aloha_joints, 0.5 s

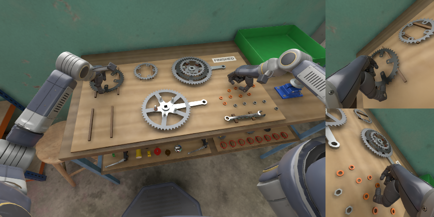R joints 77 79 -94 75 104 -53 -40, 520 -420 19, 0 0 -100, 87 49 0, 14, tips 18 26 106, 18 67 108, 6 44 74, -10 40 66, -21 39 60. L joints 37 57 -66 85 33 -76 34, 604 182 34, 0 0 -100, -100 1 0, 35, tips 15 -12 111, 15 -82 112, 6 -44 74, -10 -41 66, -21 -39 60. Torso joints 511. Base. Camera 104 -12 540, 55 -8 -83, -15 -99 0
[0.652, 0.995, -1.148, 1.490, 0.575, -1.330, 0.588, 0.37, 0.015, -0.012, 0.111, 0.015, -0.082, 0.112, 0.006, -0.044, 0.074, -0.010, -0.041, 0.066, -0.021, -0.039, 0.060, 1.341, 1.386, -1.638, 1.303, 1.806, -0.925, -0.694, 0.15, 0.018, 0.026, 0.106, 0.018, 0.067, 0.108, 0.006, 0.044, 0.074, -0.010, 0.040, 0.066, -0.021, 0.039, 0.060, 0.511, 0.000, 0.000, 0.000]

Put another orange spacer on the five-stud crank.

[0.651, 0.995, -1.148, 1.489, 0.575, -1.330, 0.588, 0.37, 0.015, -0.012, 0.111, 0.015, -0.081, 0.112, 0.006, -0.044, 0.074, -0.010, -0.041, 0.066, -0.021, -0.039, 0.060, 1.338, 1.356, -1.648, 1.291, 1.788, -0.908, -0.708, 0.15, 0.018, 0.025, 0.107, 0.017, 0.067, 0.108, 0.006, 0.044, 0.074, -0.010, 0.040, 0.066, -0.022, 0.039, 0.059, 0.511, 0.000, 0.000, 0.000]
